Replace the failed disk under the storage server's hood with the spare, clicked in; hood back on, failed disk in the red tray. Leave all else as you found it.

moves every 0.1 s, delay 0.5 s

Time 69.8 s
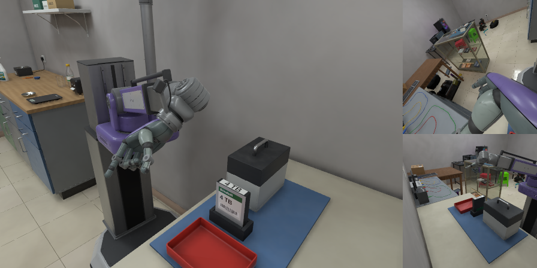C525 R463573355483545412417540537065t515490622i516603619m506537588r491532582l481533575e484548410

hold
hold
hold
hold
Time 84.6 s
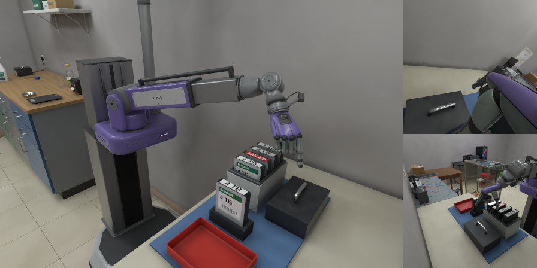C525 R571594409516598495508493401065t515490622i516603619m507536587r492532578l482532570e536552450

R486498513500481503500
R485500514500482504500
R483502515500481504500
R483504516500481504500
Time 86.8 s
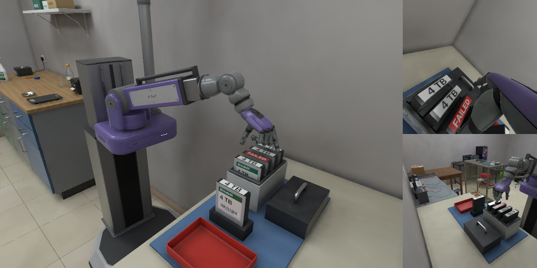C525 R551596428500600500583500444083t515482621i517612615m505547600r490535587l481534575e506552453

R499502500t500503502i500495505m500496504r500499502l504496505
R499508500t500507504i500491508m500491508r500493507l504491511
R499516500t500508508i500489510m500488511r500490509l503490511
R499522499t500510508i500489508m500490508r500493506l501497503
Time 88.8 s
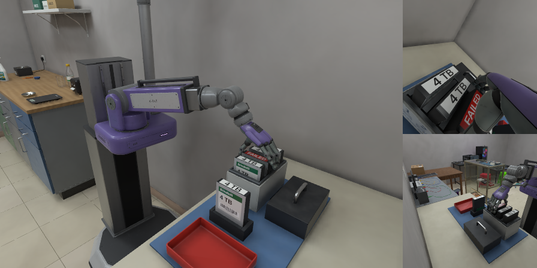C525 R551608428500600500583500444093t515483619i521609616m504610620r488611616l471606595e505562454

R498499501i500491502l500492503
Ri500490501l500491503
Ri500491500l500502499
Ri500494500m500499500l499502499
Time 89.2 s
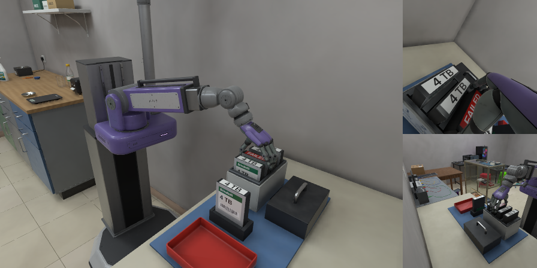C525 R552608427500600500583500444093t515482619i521596621m504599623r488598619l472596602e505562454

Rt501515505i500496501m500493501r500498501
Rt502531507i500489501m500488501r500495501
Rt503543504i499482498m500484500r500494501l499503499
Rt502538502i499484498
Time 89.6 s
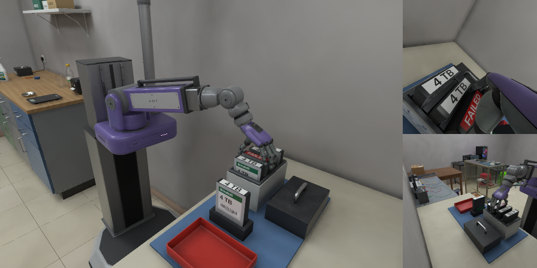C525 R552608428500600501583500444093t515480616i521585623m504601623r488601619l473586605e506562453

Rt501543500i500485496m501474498r500492501
Rt501545499i500492498m501472498r501491502l500500501
Rt501546499i500495498m501472498r501490502l500502499
Ri499500500m501472498l500501500
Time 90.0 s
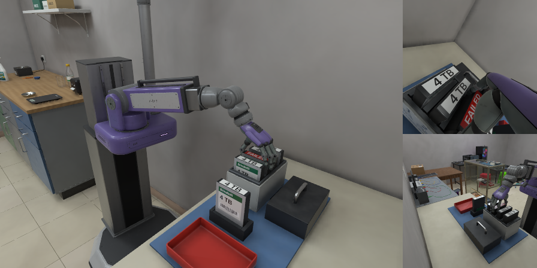C525 R551608428500600501583501444084t515489621i521575624m504600623r488600620l473589604e505562453

Rl500499500
hold
hold
R499496499l500503499
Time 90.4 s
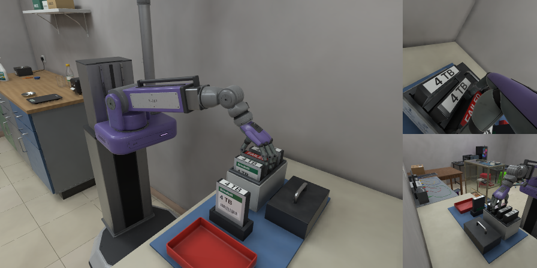C525 R551608428499600501583501444076t515490622i521563622m503600622r487600619l472591603e506562453

R499493499t500546499l500506498
R498489499t500545499l500503499
R498483499
R498477500t501547498i499491497m502476499r501494501l500498501
R498472500
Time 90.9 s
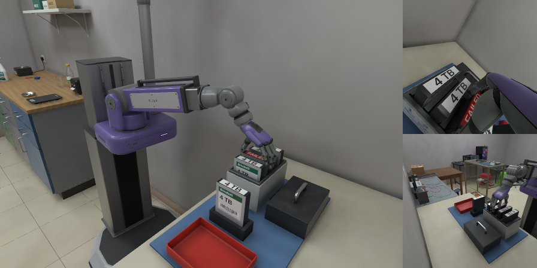C525 R551608428499600501583501444077t515490622i521564622m503600622r487600619l472591603e506562453

R498461499
R499447499i500494498m501475499r501492501l500498501
R499440499
R499439499
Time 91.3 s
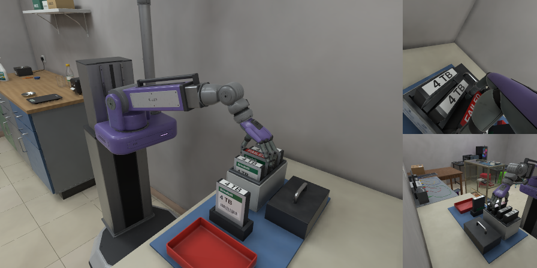C525 R551604428499600501583501444076t515491622i521564622m503600622r487600620l472595602e505559453

R497441496i499497499m502474499r501491502l500498501
R493445491
R483464476
R474482462t498545498m503473499l500498501
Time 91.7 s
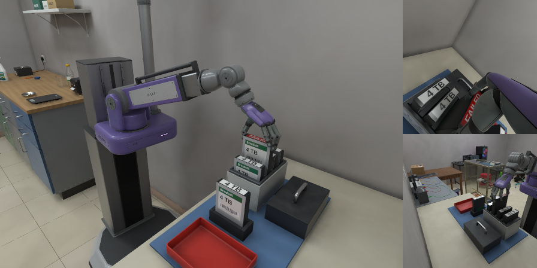C525 R551588428499600501583501444075t515491622i521561621m502601622r487600619l472592603e506548453

R469494454
R468496452
R468498452r502491502l500498501
R467498452499500500500
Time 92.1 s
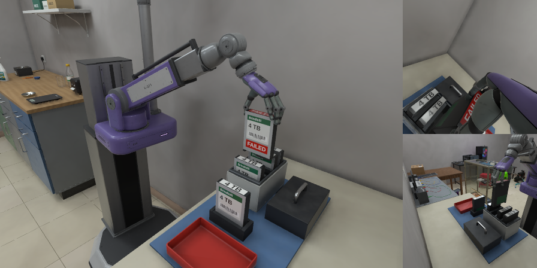C525 R550566425500600501583500444074t517492622i521561620m502602622r486601619l473590604e506529451

R468498453t497544498l500498501
R469498453
R468498452l500498501
R468498453
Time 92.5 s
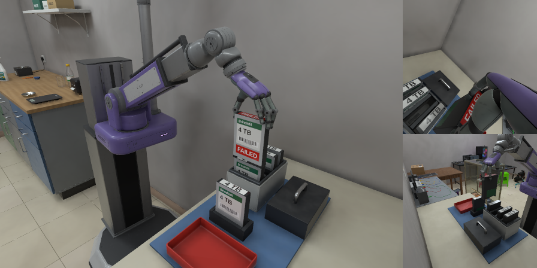C525 R538564407500600501583501444074t516492622i521561620m502602622r486601619l473589604e498525437

R468498454
R469502455r502491502l500498501
R473516461
R480531470
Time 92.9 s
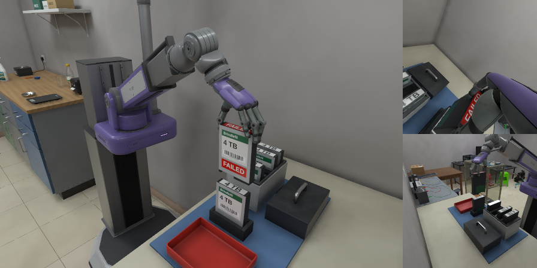C525 R525564387500600501583500444074t515492622i521561620m502602622r486601619l473586605e488525420

R489544484t498544498l500498501
R495550495
R498549502
R499542503t498544498i500497500l500498500
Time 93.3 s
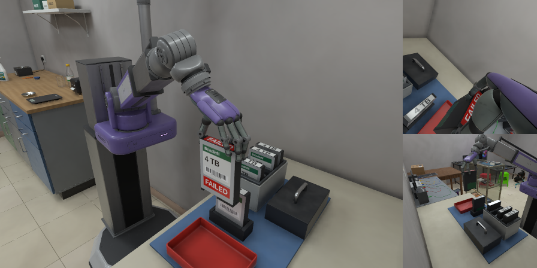C525 R513566368500600501583500444074t515492622i521561620m502602622r487601619l473584606e478525402

R500531502
R500518501
R499506501
R499500501
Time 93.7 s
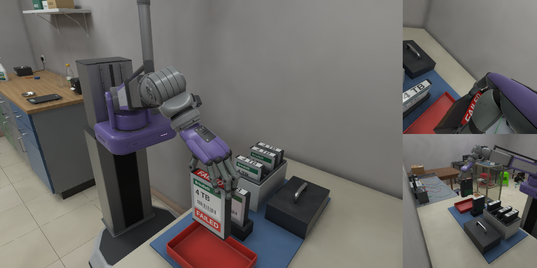C525 R509585362500600501583500444074t515492622i521561620m502602622r487602619l473582606e473540395

hold
hold
hold
hold
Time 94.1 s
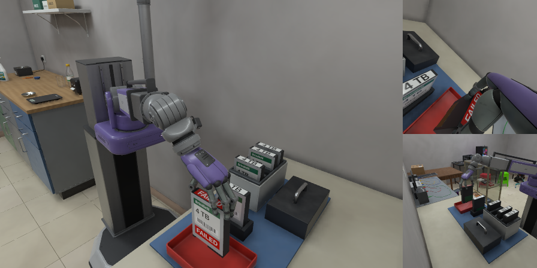C525 R509597362500600501583500444074t515492622i521561621m502602622r487602619l473580606e473552396

R499496502
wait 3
R502501499500499501500
R504505498500499502500
R504513497500499502500
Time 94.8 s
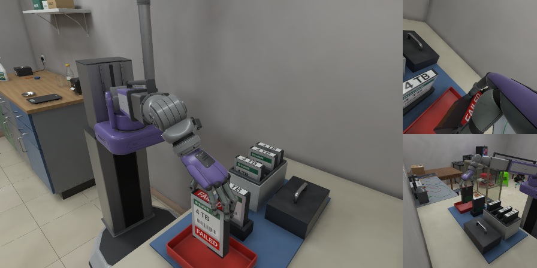C525 R509598362500600501583500444074t515492622i521561621m502602622r487602619l473580606e473553397

R502519498
R501520500
R500516501
R499511501
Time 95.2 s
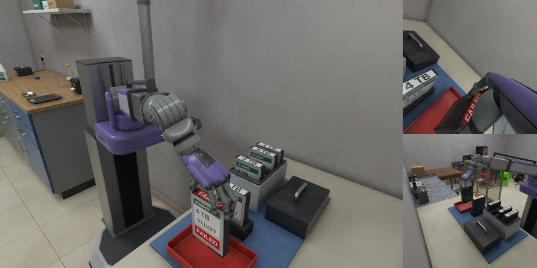C525 R510598362500600501583501444074t515492622i521561621m502602622r487602619l473580606e474553396

R499507501
R499502501
hold
Rt498543498i499498499m503472499r502490502
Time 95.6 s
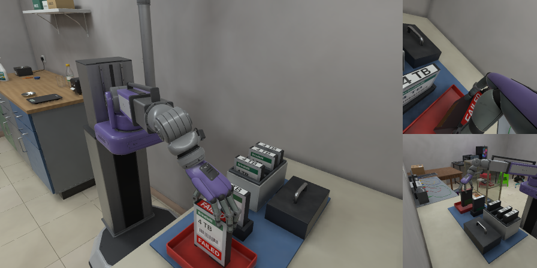C525 R511606361498600501584502445074t515492622i521561621m502602622r487602619l473580606e476559395

hold
hold
R499501500t499522502i500499500m502486501r501495501
R499500500t501500500i500500501m499500500r499500500
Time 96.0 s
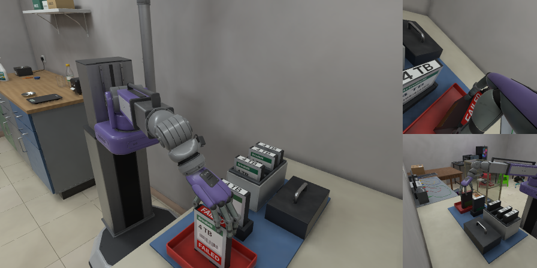C525 R511610361498600501584502445074t515492622i521561621m502602622r487602619l473580606e476562395

Rt500499500m500501500r500501500l500501500
R499499500i500501500
Rt500500499m501500500r501500500l500502500
R499498500t500499499i500502499m500501500r500501500l500502500
Rt500495497i500507500m500504499r500504500l500505499
Rt500491495i500521502m501508498r501507498l500507498
R499498501t501489495i499528501m501509496r501509496l500508497
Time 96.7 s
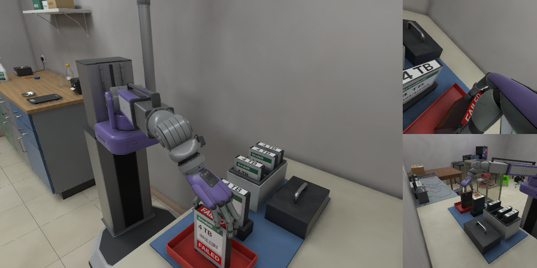C525 R511610361498600501584502445077t515490622i521561622m502604622r486604618l473581606e476562395

R499497501t498488495i499538495m501509494r501506496l499510496
Rt499489494i500527495m501509493r500507495l499513494
Rt500489492i501519493m501509493r500508494l500512494
Rt501494494i501511494r500507495l500513492
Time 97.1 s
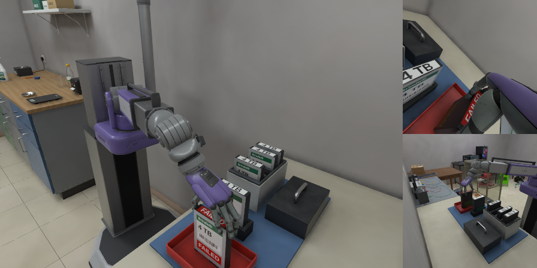C525 R511609361498600501584502445084t515487620i521566621m502607622r487607618l473584606e476562395

Rt501499497i500510493m500502498l499512491
Rt500502500m500499501r500501499l499509493
R499497500t500503501m500497502r500499501
R499492500t500503502r500498502l500503497
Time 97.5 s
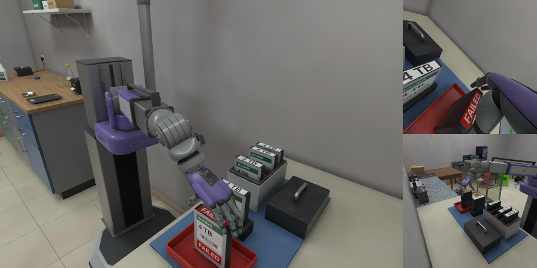C525 R511609361498600501584502445093t514472613i521605618m504619615r488616613l472598600e476561395

R500482501t500502503m500497502r500498502
R501472503t500502504r500498501
R506471513500502500500t500502503
R514479528500504500500
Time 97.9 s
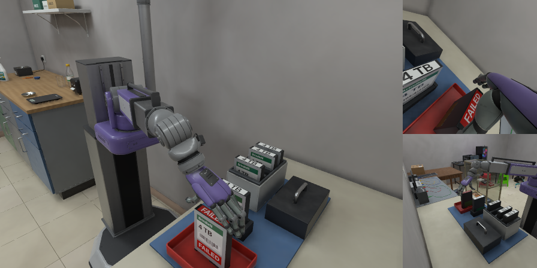C525 R511609361498600501584502445093t515469609i521616612m504622612r488621609l472612591e476562395

R520490541500506499500t500502501
R522497546500507499500t501503501
R521499544500507499500
R520499539500506499500
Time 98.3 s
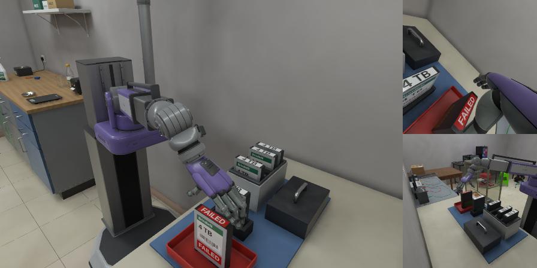C525 R512601362498600500583502445093t515472613i521617611m504619614r488619611l472614589e476556396

R515500530500504499500
R509503520500502499500
R503503509
R501502503
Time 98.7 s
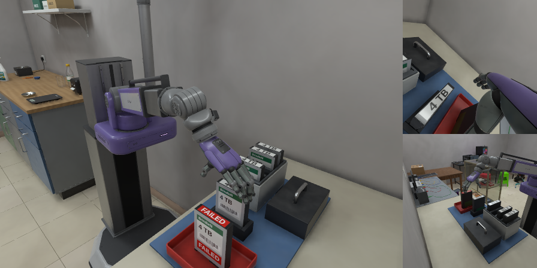C525 R520597378499600500578501438093t515476615i521617611m504618614r488618611l472614589e482552410

hold
R499499500
hold
hold
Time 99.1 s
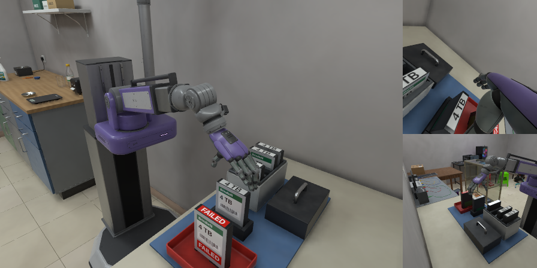C525 R525598389500600500575500434093t515477616i521617611m504618614r488618611l472614589e487553423

hold
hold
R499500500
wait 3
R499505500500501500500t500504501i500496502m500497502r500497502l500496503
R499513500t500504502i500498501m500499500r500496503l500496504
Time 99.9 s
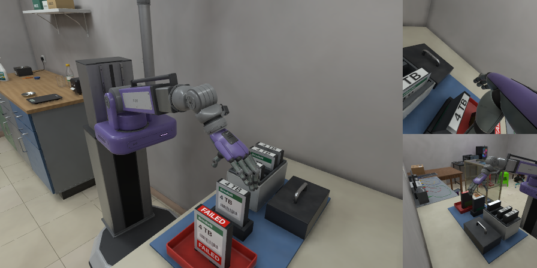C525 R526598389500600500575500434093t515477616i521617611m504618614r488618611l472614589e487554424

R499521500500501500500t500517506i500492504m500496502
R499525500t500501500i500499501m500498501r500499501l500499501
R499522500t500504501i500499500m500499500r500499501
R499516500t501518503i500492502m500495501
R499508500t500497499i500500501m500499502
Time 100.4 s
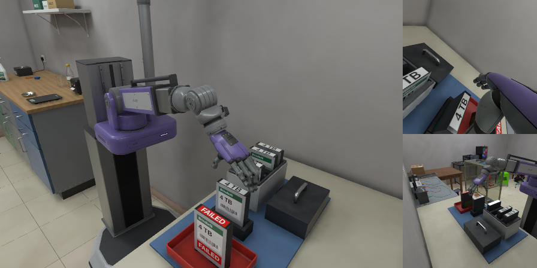C525 R526600389500600500574500433093t515479616i521615612m504617615r488617612l472612591e487555424

Rt500505501i500498501m500499501
R499500500t500514503i500495502m500498501r500497502l500497502
Rt500493498i500502500m500501501r499500500l500499500
Rt500489496i500504499m500501500
